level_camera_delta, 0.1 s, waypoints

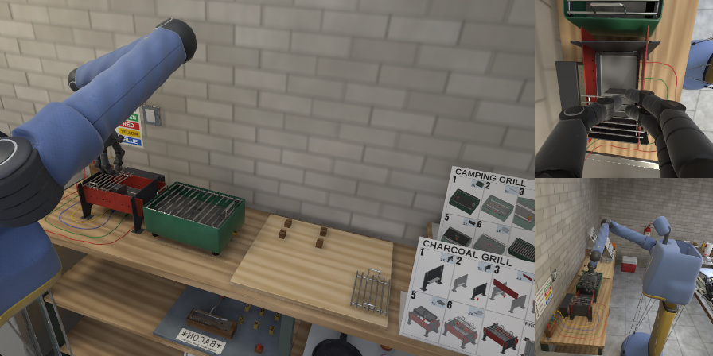R -561 697 1304, 10 99 10, -35 13 -93, 3, tips 0 -13 176, 15 11 178, -15 13 178. Base. Camera 932, 3 48 88, 100 -5 0

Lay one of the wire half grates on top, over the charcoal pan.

R540510510490498497498t500504500i500496500m500496500 B500500500
